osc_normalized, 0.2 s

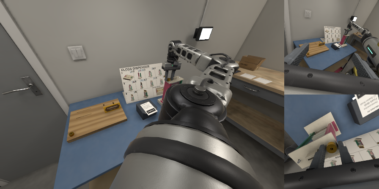R 150 -709 244, 0 0 -100, 81 58 0, 33. L 375 247 496, 7 -98 -16, -99 -8 7, 110. Base. Head -66 37. Camera 76 -79 558, 33 -73 -60, -91 -41 0

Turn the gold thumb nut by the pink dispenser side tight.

[0.000, 0.000, 0.000, 0.001, 0.000, -0.007, 0.64, 0.000, 0.000, 0.000, 0.000, 0.000, 0.000, -1.00, 0.000, 0.000, 0.000, 0.000, 0.000]
